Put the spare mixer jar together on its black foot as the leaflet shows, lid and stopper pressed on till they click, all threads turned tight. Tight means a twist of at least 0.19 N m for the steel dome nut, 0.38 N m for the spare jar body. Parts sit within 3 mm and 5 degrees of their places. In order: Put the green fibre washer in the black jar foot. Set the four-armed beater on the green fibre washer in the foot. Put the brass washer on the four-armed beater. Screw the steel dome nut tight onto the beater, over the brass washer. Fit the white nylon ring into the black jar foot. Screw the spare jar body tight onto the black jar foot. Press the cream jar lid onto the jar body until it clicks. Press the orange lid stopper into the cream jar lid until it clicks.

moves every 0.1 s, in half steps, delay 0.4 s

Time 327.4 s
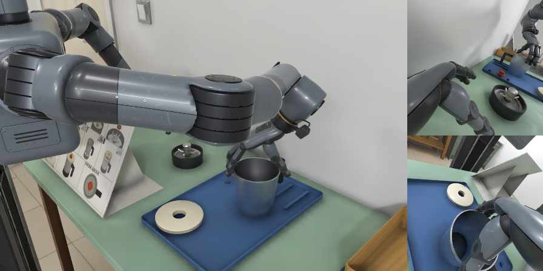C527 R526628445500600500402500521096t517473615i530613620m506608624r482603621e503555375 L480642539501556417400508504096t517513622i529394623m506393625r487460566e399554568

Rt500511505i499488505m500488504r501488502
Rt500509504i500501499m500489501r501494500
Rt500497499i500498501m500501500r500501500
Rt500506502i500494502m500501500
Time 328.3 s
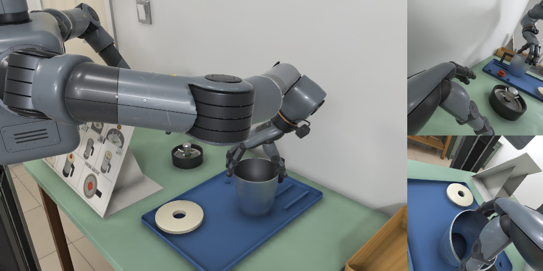C527 R526627445500600500402500521096t517481619i529609622m506608624r482604621e503555375 L480642539501556417400508504096t517513622i529394623m506393625r487460566e399554568

Ri498480506
hold
hold
hold
hold
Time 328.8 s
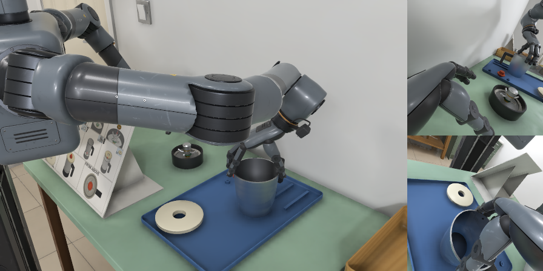C527 R526627445500600500402500521096t517484620i529610622m506608624r482602622e503555375 L480642539501556417400508504096t517513622i529394623m506393625r487460566e399554568

R500502500
R500498500
R500494500
R500490500
R498484500
R498482500
R500482500t500517503m500489501
R500482500
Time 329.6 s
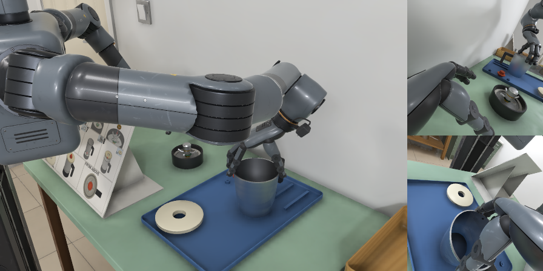C527 R526627445500600499402500521096t517484621i529610622m506608624r482602622e503555375 L480642539501556417400508504096t517513622i529394623m506393625r487460566e399554568

R500486500
R500490500
hold
R498496500
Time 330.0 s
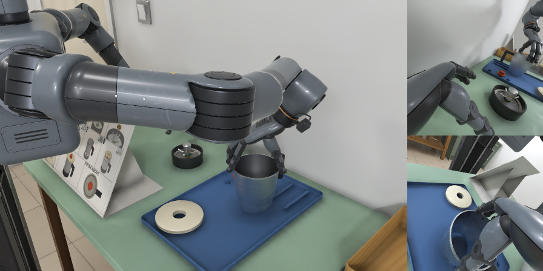C527 R526624445500600500402500521096t517484621i529610622m506608624r482602622e503554374 L480642539501556417400508504096t517513622i529394623m506393625r487460566e399554568

hold
hold
hold
hold
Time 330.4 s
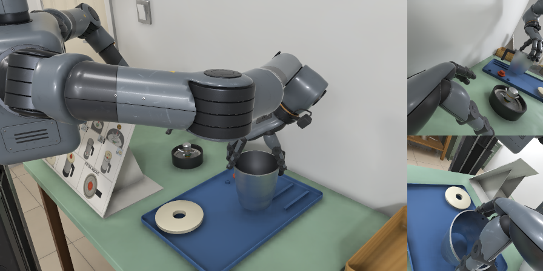C527 R526622445500600500402500521096t517484621i530610622m506608624r482602622e503553374 L480642539501556417400508504096t517513622i529394623m506393625r487460566e399554568

hold
hold
Rt499516503i498478506
hold
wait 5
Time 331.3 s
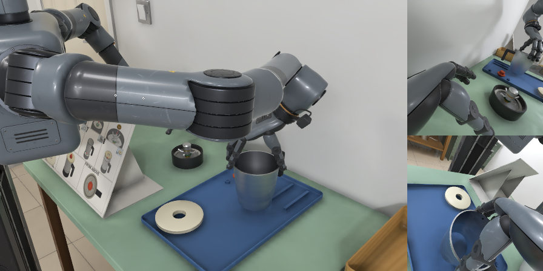C527 R526622445500600500402500521096t517484621i529610622m506608624r482602622e503553374 L480642539501556417400508504096t517513622i529394623m506393625r487460566e399554568

hold
hold
Rt498515503
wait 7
R496484504t500515503i498478506r500498500
R489474511
R474474526502498500500e502484504
R460480538502492500500e504490516
R447482553500482500500r500497501e509494535
R436486564500474500500e510498545
